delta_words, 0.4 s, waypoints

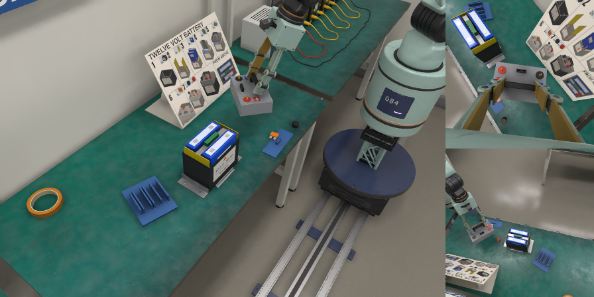R 141 727 1033, -34 94 -6, -20 -1 98, 81. Base. Camera 932, 3 72 69, 100 -3 0

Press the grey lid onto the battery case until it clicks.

R left 41 up 31 near 54 tipaway 1 ccw 29 close 9 B500500500
